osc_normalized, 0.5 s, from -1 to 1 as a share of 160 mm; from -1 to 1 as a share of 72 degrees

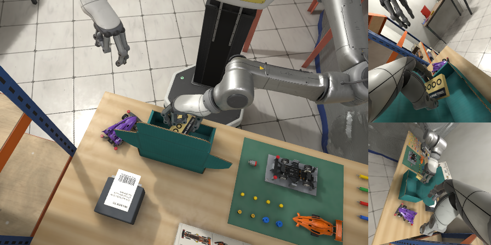R 507 -296 1151, 26 -9 -96, 48 88 5, 79, tips 11 3 134, 26 99 136, 6 98 135, -11 43 72. L 607 -51 1022, 27 -7 -96, 0 100 -7, 51, tips 12 -11 134, 26 -75 136, 7 -81 135, -11 -47 60. Base. Camera 940 4 1747, -42 -6 -90, -27 96 7

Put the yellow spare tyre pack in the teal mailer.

[0.000, 0.000, 0.000, 0.000, 0.000, 0.000, -0.54, 0.000, 0.000, 0.000, 0.000, 0.000, 0.000, 0.000, 0.000, 0.000, 0.000, 0.000, 0.000, 0.011, 0.000, -0.678, 0.000, 0.000, 0.000, 0.30, 0.000, 0.000, 0.000, 0.000, 0.000, 0.000, 0.000, 0.000, 0.000, 0.000, 0.000, 0.000, 0.000, 0.000, 0.000]
